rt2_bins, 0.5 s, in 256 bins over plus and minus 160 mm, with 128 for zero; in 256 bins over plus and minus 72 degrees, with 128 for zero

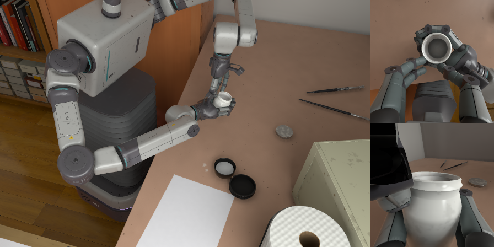R 582 90 897, 45 88 -12, 89 -46 -5, 0, tips 0 -8 141, 12 4 141, -12 -1 141. L 535 58 951, -3 0 -100, 5 -100 0, 21, tips 0 18 143, 12 -20 146, -12 -19 146. Camera 919 -801 1728, -36 60 -71, 85 53 1

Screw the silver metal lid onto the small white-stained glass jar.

0 128 128 128 128 128 128 254 128 128 128 128 128 128 128 128 128 128 128 128 128 128 128 89 128 139 126 128 120 127 128 123 127
